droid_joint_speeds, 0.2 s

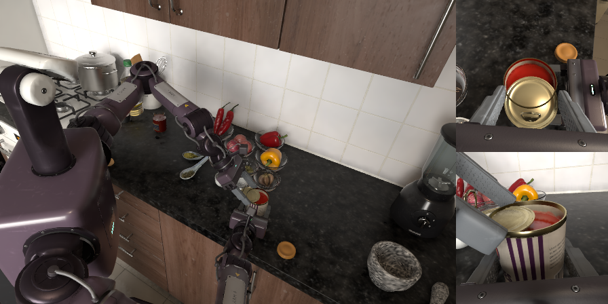R joints 76 33 -111 99 20 -11 -105, 563 103 54, 55 82 -17, 83 -56 0, 72. L joints 114 57 -113 124 -43 -15 -60, 534 109 115, 58 -37 -72, -54 -84 -1, 69. Torso joints 712. Camera 267 -521 792, 22 76 -61, 97 -23 6

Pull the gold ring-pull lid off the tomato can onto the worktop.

[0.00, 0.00, 0.00, 0.00, 0.00, 0.00, 0.00, 0.44, 0.00, 0.00, 0.00, 0.00, 0.00, 0.00, 0.00, 0.40, 0.000]
